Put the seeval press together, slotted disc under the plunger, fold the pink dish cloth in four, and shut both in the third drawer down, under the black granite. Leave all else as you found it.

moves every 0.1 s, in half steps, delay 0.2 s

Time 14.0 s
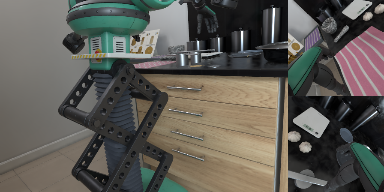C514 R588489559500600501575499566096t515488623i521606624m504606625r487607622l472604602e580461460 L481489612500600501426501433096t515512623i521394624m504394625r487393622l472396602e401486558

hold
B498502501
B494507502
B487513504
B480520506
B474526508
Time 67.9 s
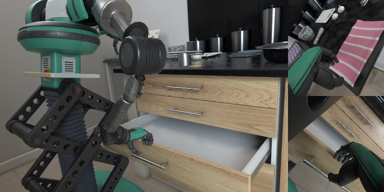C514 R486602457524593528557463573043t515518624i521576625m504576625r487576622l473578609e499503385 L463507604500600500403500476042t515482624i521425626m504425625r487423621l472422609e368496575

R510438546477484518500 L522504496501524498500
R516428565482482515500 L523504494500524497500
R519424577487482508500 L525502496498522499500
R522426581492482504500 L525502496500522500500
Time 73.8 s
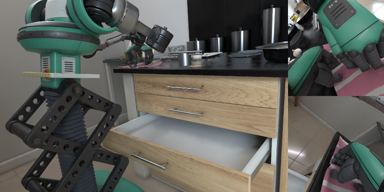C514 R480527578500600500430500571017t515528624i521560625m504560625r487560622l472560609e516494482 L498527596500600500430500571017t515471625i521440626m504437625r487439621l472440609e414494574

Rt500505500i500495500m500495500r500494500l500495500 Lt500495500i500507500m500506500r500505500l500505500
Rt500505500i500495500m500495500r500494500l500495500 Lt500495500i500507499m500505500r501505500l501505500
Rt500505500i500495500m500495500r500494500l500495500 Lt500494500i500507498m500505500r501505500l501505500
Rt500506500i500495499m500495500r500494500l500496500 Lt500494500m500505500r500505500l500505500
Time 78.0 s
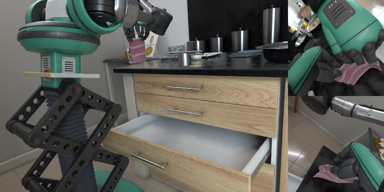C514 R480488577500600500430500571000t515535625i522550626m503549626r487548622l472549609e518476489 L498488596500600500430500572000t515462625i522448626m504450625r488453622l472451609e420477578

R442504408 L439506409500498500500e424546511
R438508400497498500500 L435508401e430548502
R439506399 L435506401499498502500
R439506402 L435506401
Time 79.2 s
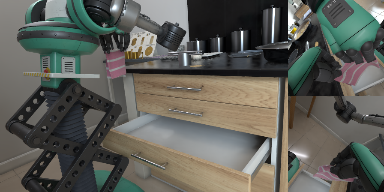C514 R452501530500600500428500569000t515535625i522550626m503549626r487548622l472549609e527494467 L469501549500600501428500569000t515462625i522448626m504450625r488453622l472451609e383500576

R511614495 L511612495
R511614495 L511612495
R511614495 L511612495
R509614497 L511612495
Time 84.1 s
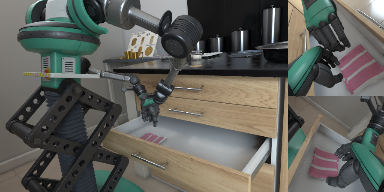C514 R499589497495600507448491585070t515505624i521590625m504590626r488588622l473592608e527495409 L494595526495600506428492569024t515473624i521434625m504433625r487433621l472431609e405519556

R529408518492540497500 L428448562492502494500
R530408516492540497500 L440458551
R530408516493540500500 L456470538497500498500e452468523
R529406515494540501500 L478484521
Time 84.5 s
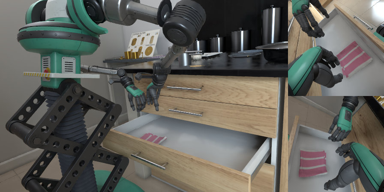C514 R505569501499600503474497596090t515494624i521600625m504599625r487599621l472600605e528487403 L478584539499600501428499569024t515473624i521434625m504433625r487433621l472431609e385513566

R530406513494540501500
R528406512494540501500
R528406512494538501500
R529406511493538503500e511476508
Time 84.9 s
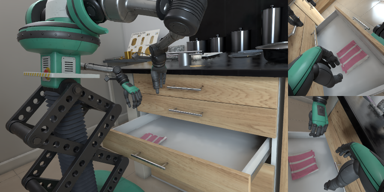C514 R511550504499600499502501600090t515494624i521600625m504599625r487600621l472600605e529481400 L474582542500600500427500569024t515473624i521434625m504433625r487433621l472431609e379509569

R529406511493538503500
R528406512494538501500
R530408513494538501500
R537410524496540502500
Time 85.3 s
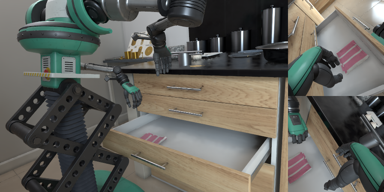C514 R517530506497600496530505595090t515494624i521600625m504599625r487600621l472599605e531476401 L474582542500600500427500569024t515473624i521434625m504433625r487433621l472431609e379509569

R548416536497538500500
R561432552498534499500
R569450565501530496500
R574468576503526495500e518514590
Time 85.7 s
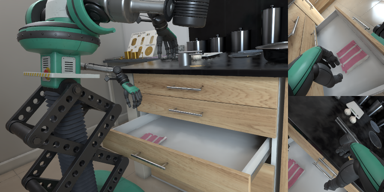C514 R525512511495600495555507583090t515494624i521600625m504599625r487600621l472600605e535477410 L474582542500600500427500569024t515473624i521434625m504433625r487433621l472431609e379509569

R575480581503522495500e514510585
R575486581505518493500e509506582
R571488576505516493500
R559490563505514493500
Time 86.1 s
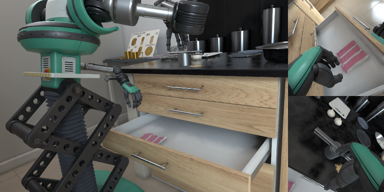C514 R541505527496600497569505572090t515494624i521600625m504599625r487600621l472600605e539481428 L474582542500600500427500569024t515473624i521434625m504433625r487433621l472431609e379509569

R542494544503510495500
R523498523
hold
R502500501501500498500
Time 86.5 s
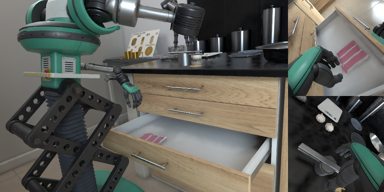C514 R552503539499600499576501565090t515494624i521600625m504599625r487600621l472600605e539481441 L474582542500600500427500569024t515473624i521434625m504433625r487433621l472431609e379509569

hold
R500504500t500502500i500498500m500498500r500498500l500501500
R504520505t500506501i500497501m500499500l500499501
R509536509500498500500t500502500i500498500m500499500l500501500
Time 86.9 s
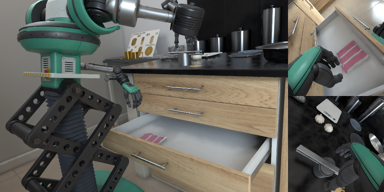C514 R552503539500600500576500565090t515494624i521600625m504599625r487600621l472600605e539481442 L474582542500600500427500569024t515473624i521434625m504433625r487433621l472431609e379509569

R507550507l500498501
R505552503
R502550501
R500544500t500503500i500497500m500498500r500496500l500498501
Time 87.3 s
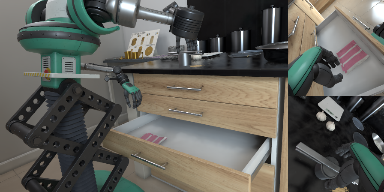C514 R554511541500600500575500566086t515497624i521597625m504598625r488598621l472599605e538484442 L474582542500600500427500569024t515473624i521434625m504433625r487433621l472431609e379509569

R498538499t500505500i500495500m500495500r500495500l500496502
R500528500t500504500
R500516500t500504500m500499500l500498501
Rt500501500m500498500
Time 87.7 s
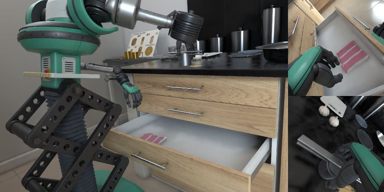C514 R554520541500600500575500566079t515500624i521593625m504595625r488594621l472595607e537487440 L474582542500600500427500569024t515473624i521434625m504433625r487433621l472431609e379509569

Rm500499500
Rt500503500i500497500m500497500r500496500l500497501
Rt500505500i500494500m500495500r500494500l500496502
Rt500505500r500494500
Rt500505500i500494500m500495500r500494500l500494501
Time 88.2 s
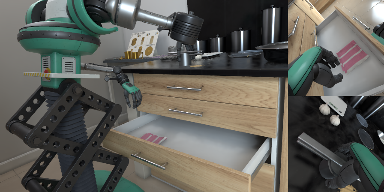C514 R554522541500600500575500566075t515502624i521592625m504592625r488592621l473593608e537488440 L474582542500600500427500569024t515473624i521434625m504433625r487433621l472431609e379509569

Rt499500500i500495500m500495500r500494500l500496500
Ri500495500m500495500r500495500
Rt500499500i501500500m500495500r500495500
Ri500501500m500495500r500495500
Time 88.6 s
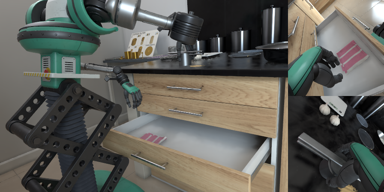C514 R554522541500600500575500566065t515506624i521586625m504586625r488584621l473584611e537488440 L474582542500600500427500569024t515473624i521434625m504433625r487433621l472431609e379509569

Rt500502500i500499500m500500499r500497500l499502498
Rt501516500i500492500m500497499l499498498
Rt502529497i500485499m500494499
Rt502537494i500481498m500490499
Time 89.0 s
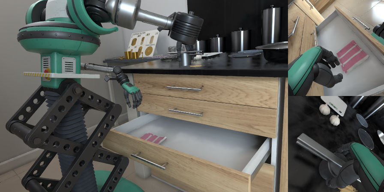C514 R554522541500600500575500566065t515504624i521585625m504583626r488579621l473584611e537488440 L474582542500600500427500569024t515473624i521434625m504433625r487433621l472431609e379509569

R500496500m500489498
R500484500t502535493i499478497m500487498r500498500l500498500
R500472500
R500464500e505482503
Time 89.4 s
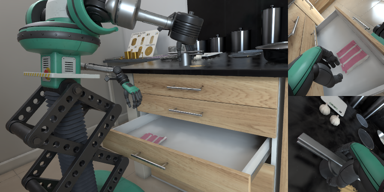C514 R554522541500600500575500566061t515509624i522584625m504584625r488579621l473581609e537488440 L474582542500600500427500569024t515473624i521434625m504433625r487433621l472431609e379509569

R498466499
R498476499
hold
hold
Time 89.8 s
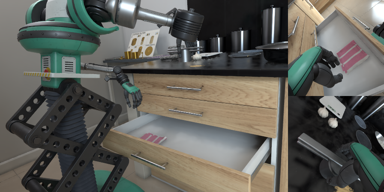C514 R554516541500600500575500566060t515509624i521584625m503584625r488577621l473579609e538486441 L474581542500600500427500569024t515473624i521434625m504433625r487433621l472431609e379509569

hold
R499496470500498500500
R500494437
R502492406500498500500
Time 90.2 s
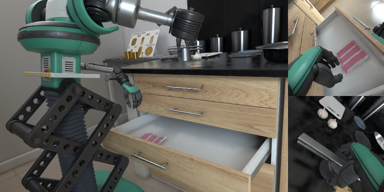C514 R554515541500600500575500566060t515509624i521584625m503584625r488577621l473579609e538485441 L474582542500600500427500569024t515473624i521434625m504433625r487433621l472431609e379509569

R499492392500496500500
R500492385500494500500
R500492385
R500492385499496502500
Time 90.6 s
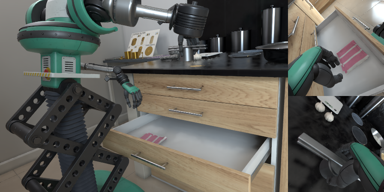C514 R554514524500600500574500568060t515509624i521584625m503584625r488577621l473579609e537482423 L474582542500600500427500569024t515473624i521434625m504433625r487433621l472431609e379509569

R500492385499496502500
R500492385500494500500
R500494385e421388403
R496508390499496502500e414396421
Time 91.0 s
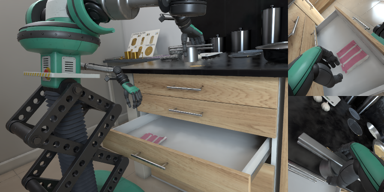C514 R554513500500600500571500570060t515509624i521584625m503584625r488577621l473579609e530468398 L474582542500600500427500569024t515473624i521434625m504433625r487433621l472431609e379509569

R493526402
R491562433
R492590463
R493608485
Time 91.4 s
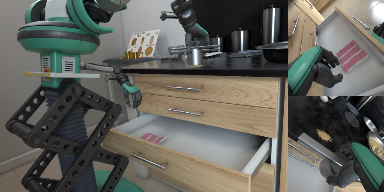C514 R553516478500600500569500572060t515509624i521584625m503584625r488577621l473579609e513447381 L474582542500600500427500569024t515473624i521434625m504433625r487433621l472431609e379509569

R495612494
R493612495
R492610494t501535493m502486497
R489608495
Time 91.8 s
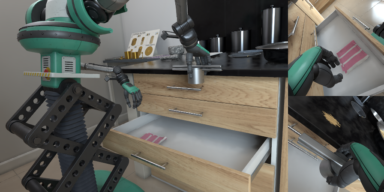C514 R552536473500600500569500573060t515509624i521584625m503584625r488577621l473579609e516449382 L474582542500600500427500569024t515473624i521434625m504433625r487433621l472431609e379509569

R487610494
R484610491
R481608489r500496500
R480606491
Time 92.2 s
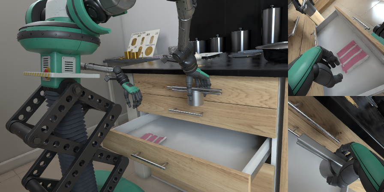C514 R550560472500600500569501572060t514509624i522584625m505584625r488577621l473579609e522461387 L474582542500600500427500569024t515473624i521434625m504433625r487433621l472431609e379509569

R480606491
R482604490
R484602491e505568535
R489598495t503535493i498478497r500499500e502568536
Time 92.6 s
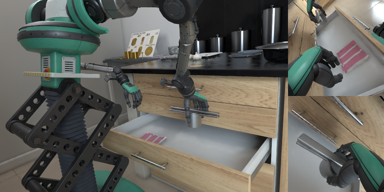C514 R546583470500600500569500572060t514509624i522584625m505584625r487576622l473579609e526474393 L474582542500600500427500569024t515473624i521434625m504433625r487433621l472431609e379509569

R496590499e498566535
R497580498
R500562500
R498544499
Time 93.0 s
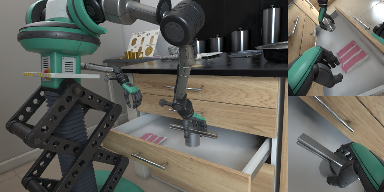C514 R544605469500600500569500573060t515509624i521584625m505584625r487576622l473579609e526489401 L474582542500600500427500569024t515473624i521434625m504433625r487433621l472431609e379509569

R500526500
R501516498
R500514500
R500508500
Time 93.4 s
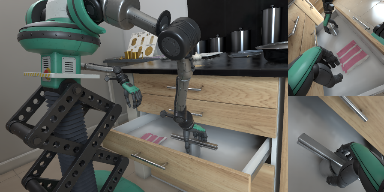C514 R544615469500600500569500573060t515509624i521584625m505584625r487576622l473579609e524497404 L474582542500600500427500569024t515473624i521434625m504433625r487433621l472431609e379509569

hold
Rm500487498r501499500
hold
R498504499t501527496i499484498m500490498
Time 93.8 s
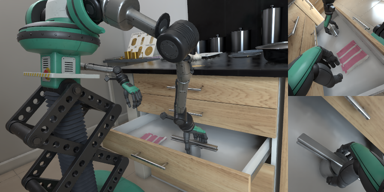C514 R544617469500600500569500572060t515509624i521584625m505584625r487576622l473579609e523498405 L474582542500600500427500569024t515473624i521434625m504433625r487433621l472431609e379509569

Rt500509500i500494500m500497500
Rt500499500i500501500m501500500r499500500l500501500
Rt500499500m501501500r499502500l500502500
Rt500499500i500502500m501502500l500503500
Rt500499500i500502500m500503500r500503500l500503500
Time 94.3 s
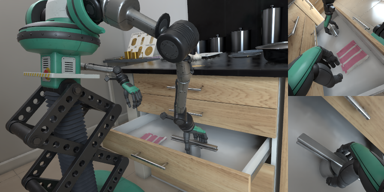C514 R544617469501600500569500572064t515506624i521585625m504584625r487576622l473579609e523498405 L474582542500600500427500569024t515473624i521434625m504433625r487433621l472431609e379509569

Rt500494500i500506500m500506500r500507500l500507500
Rt500490500i500511500m499511500r501516500l500514498
Rt500493500i500509500m499508500r500516500l500513497
Ri500504500
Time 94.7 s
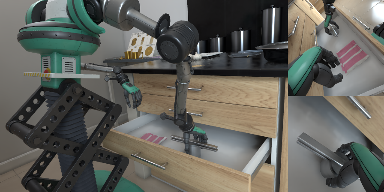C514 R544617469500600500569500572072t515503624i521589625m505589625r487582622l473586609e523499405 L474582542500600500427500569024t515473624i521434625m504433625r487433621l472431609e379509569

Rl500502499
Rt501501500r500501500l499502499
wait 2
R500472500
R500444500
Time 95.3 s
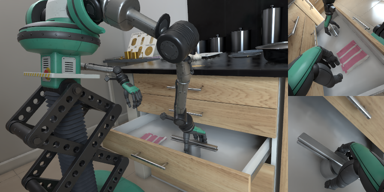C514 R544617469500600500569500572083t515498624i521596625m504596625r487595622l473593608e523499405 L474582542500600500427500569024t515473624i521434625m504433625r487433621l472431609e379509569

R501426498
R498424496t500503500i500498500m500497500r500498500l499496501
R486422478502500494500t500505500i500495500m500495500r500496500l499494501
R472428456504498488500t500505500r500496500l499494501
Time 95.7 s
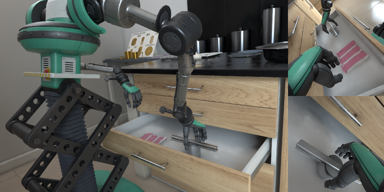C514 R544608469500600500569500572083t515498624i521596625m504596625r487595622l473593608e525492402 L474582542500600500427500569024t515473624i521434625m504433625r487433621l472431609e379509569

R453456428507498480500t500505500i500495500m500495500r500496500l499499500
R440482412510498475500t500505500i500495500m500495500r500495500l499501499
R431496403511498474500t500505500i500495500m500495500l499503498
R431498403511498474500t500505500i500495500m500495500r500495500l499503498
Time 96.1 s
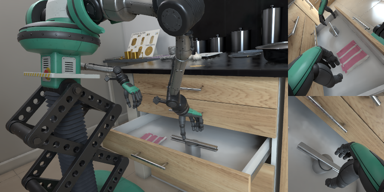C514 R540595463507600501568495573073t515503624i521591625m504591625r487592622l473584611e524479393 L474582542500600500427500569024t515473624i521434625m504433625r487433621l472431609e379509569

R429500402512496472500t500504500i500495500m500495500r500495500l499504498
R431504403511496471500t500504500i500495500m500495500r500495500l499508498e483532496
R437522412510496468500t500504500i500495500m500495500r500495500
R451546427510494465500t500504500i500495500m500495500r500495500
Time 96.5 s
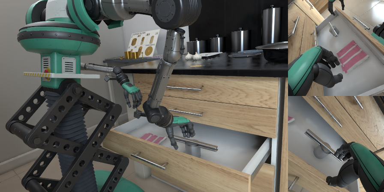C514 R526593441528595510563474573060t515509624i521585625m504584625r487585622l473582611e521479389 L474582542500600500427500569024t515473624i521434625m504433625r487433621l472431609e379509569

R466578452508492467500t500504500i500495500m500495500r500495500
R486594478507492469500t500504500i500495500m500495500r500495500
R498584496504494473500t500504500i500495500m500495500r500495500
R500562500501496481500t499504500i500495500m500495500r500495500
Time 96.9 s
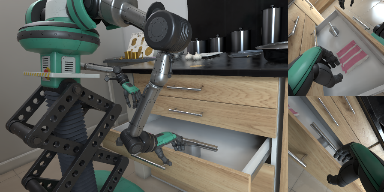C514 R516601427549585518552455573050t515514624i521578625m504578625r487579622l472590609e514495390 L474582542500600500427500569024t515473624i521434625m504433625r487433621l472431609e379509569

R500532500500500490500t499504500i500495500m500495500r500495500
R500512500t500504500i500495500m500495500r500494500
Rt500504500i500495500m500495500r500494500
R500500500500500500500t500504500i500495500m500495500r500494500
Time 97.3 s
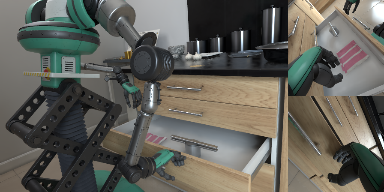C514 R517614426560577522542446573039t515518624i521572625m504572625r487573622l472590609e503511396 L474582542500600500427500569024t515473624i521434625m504433625r487433621l472431609e379509569

Rt500504500i500495500m500495500r500494500
Rt500504500i500495500m500495500r500494500
Rt500504500i500494500m500495500r500494500
Rt500504500i500494500m500495500r500494500
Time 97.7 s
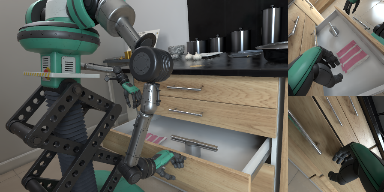C514 R517615426560577522542446573029t515523624i521566626m504566625r487566622l472590609e503512397 L474582542500600500427500569024t515473624i521434625m504433625r487433621l472431609e379509569

Rt500504500i500494500m500495500r500494500
R504500505t500505500i500494500m500495500r500494500 Lt500505500i500495500m500495500r500495500l500495500
R515500518t500505500i500494500m500495500r500494500 Lt500510500i500490500m500490500r500489500l500490500
R525500527t500505500i500494500m500494500r500494500 Lt500515500i500485500m500485500r500488501l500485500
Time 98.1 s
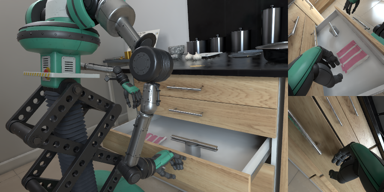C514 R517615426560577522542446573018t515527625i521559626m504560626r487559622l472590609e503512397 L474582542500600500427500569024t515473624i521434625m504433625r487433621l472431609e379509569

R530498531t500505500i500494500m500494500 Lt500518500i500483500m500484500r500486501l500483499
R537500538t500505500 Lt500519500i500482500m500482500r500484501l500485498
R544502545t500505500e526494515 Lt500519500i500484500m500482500r500483500l500486496
R551502553t500505500 Lt500518499i500485500m500481500r500480499l500487494
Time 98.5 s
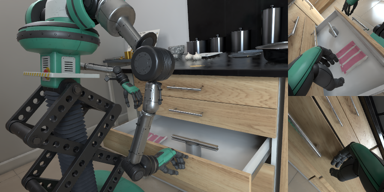C514 R520614430561577522542446573005t515533625i521553626m504553626r487552622l472587610e505511397 L474581542500600500427500569052t515487624i521419626m504419625r487421622l472416609e379509569

R561500562t500505500 Lt500514499i500489500m500486500r501487499l500490495
R570500571t500505500 Li500493499r500491499l500493496
R576500577t500502499i500499499m500499499 Li500496499r500495500
R574500579t501512495i499494497m500497498
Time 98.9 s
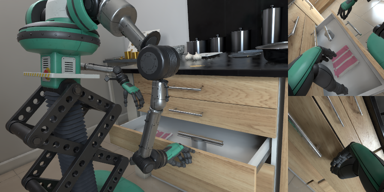C514 R529615440561576522542446572000t515538625i521550626m504551626r487551622l472587610e509511400 L474582542500600500427500569096t515509624i521398626m504397625r487398622l472399604e379509569

R573500578t502521491i499488495m500494497l501502499 Lr500498500
R571500576t502520492i499489496
R571500576499498502500t501509497i499493498m500498500e521502539 Ll500501501
R571500576t501500500i499498499m500501501l501502500
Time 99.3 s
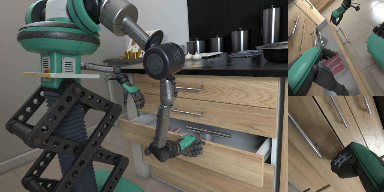C514 R544615455561576522542446572000t515542623i521551625m504549624r487551622l472587610e513511405 L474582542500600500427500569096t515512623i521396625m504394625r487393622l472395602e379509569

R573500578t500499500l501502500 Ll500500501
R567500571
R557498562l501503499
R543498547l501504499
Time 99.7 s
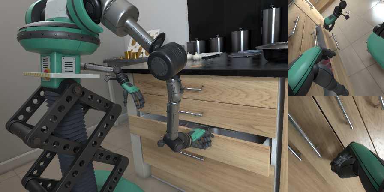C514 R558615469561577522542446573000t514541624i521549625m504549625r487551622l472586610e516512413 L474581542500600500427500569096t515512623i521396625m504394625r487393622l472396603e379509569

R532498535i500501500l501504499
R525500527
R523498526
R523498526
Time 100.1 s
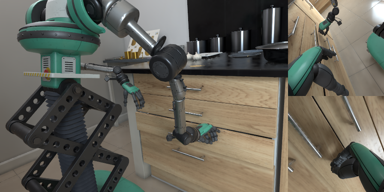C514 R567615479560577522542446573000t514539624i521548625m504550625r487551622l472586610e517514420 L474582542500600500427500569096t515512623i521396625m504394625r487393622l472397603e379509569

R521500522
R524500524
hold
hold
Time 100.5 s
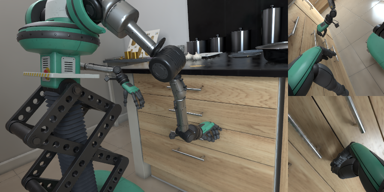C514 R571614483561576522542446572000t514539624i521548625m504550625r488551622l473583611e517515423 L474581542500600500427500569096t515512623i521396625m504394625r487393622l472397603e379509569

Rt501503498i501502500
Rl499513497
hold
Ri500502500
